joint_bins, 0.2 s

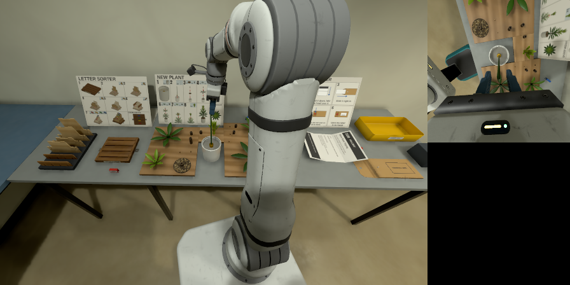R joints 4 13 104 5 63 105, 539 -12 312, 3 8 -100, 93 -35 0, 34. Torso joints 485. Base. Camera -1 130 739, 63 -17 -75, -26 -97 0

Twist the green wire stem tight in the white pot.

145 124 137 160 121 97 78 128 128 128 128
